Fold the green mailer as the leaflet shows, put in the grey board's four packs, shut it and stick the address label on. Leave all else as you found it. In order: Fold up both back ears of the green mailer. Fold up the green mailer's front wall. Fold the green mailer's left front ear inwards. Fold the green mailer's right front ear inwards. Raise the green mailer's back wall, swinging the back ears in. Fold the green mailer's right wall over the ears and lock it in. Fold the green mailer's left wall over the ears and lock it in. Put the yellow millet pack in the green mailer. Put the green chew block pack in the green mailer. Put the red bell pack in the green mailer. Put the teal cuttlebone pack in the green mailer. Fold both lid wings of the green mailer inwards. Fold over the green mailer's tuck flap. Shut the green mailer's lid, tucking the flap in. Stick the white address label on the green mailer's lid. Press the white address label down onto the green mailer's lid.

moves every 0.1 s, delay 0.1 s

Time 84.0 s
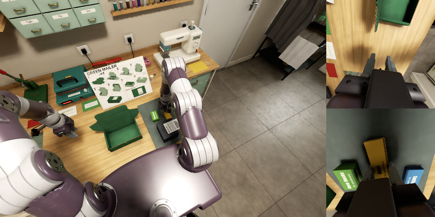C558 R505712379500600500590500543044e511589354 L380666314500600500544500410032e409556281

R500468499500482500504
R498451496500472500500
R495445489500465500500 L501499498
R485459471499461500500
R476481454499461500500
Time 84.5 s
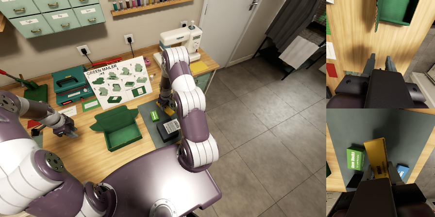C558 R503691375500600501562499579043e510569345 L380666314500600500544500410032e409556280

R470494446499462500500
R466499446499464500500
R459502453499470500500
R451504461499477501500
R446506466499481501500
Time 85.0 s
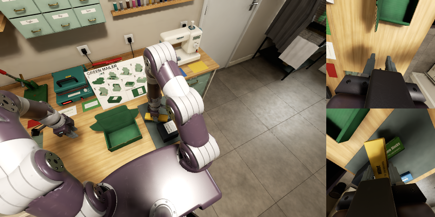C558 R484690349501600501504499600043e492566332 L380666314500600500544500410032e409556281

R444507470499483501500
R442507470499483501500
R442507471500482501500
R442507470500482501500
R445506472499484501500
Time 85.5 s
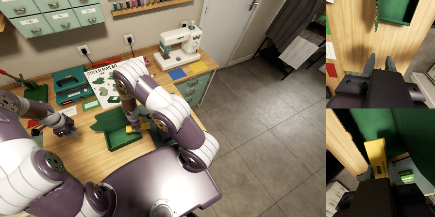C558 R454694333501600501471500596043e472572317 L380666314500600500544500410032e410556281

R456504478499487501500
R471503485499491502500
R486501492
R496500497500499501500
hold
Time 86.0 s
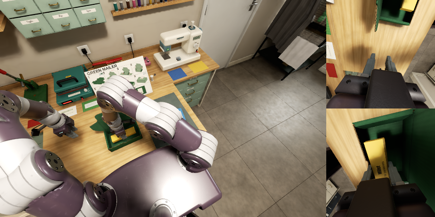C558 R437696325500600500455500589043e466577311 L381667314500600500544500410032e410556281

hold
R501511500
R502524500
R502536500
R502540500
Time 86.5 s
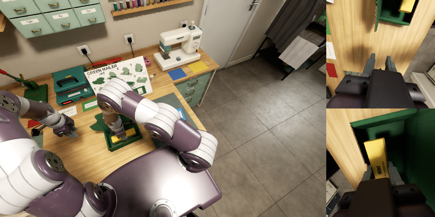C558 R437703325500600500455500589043e463585312 L380666314500600500544500410032e410556281

R501531499
R502517499501500501510
R501506500501500501507
R502501499500500500500
hold
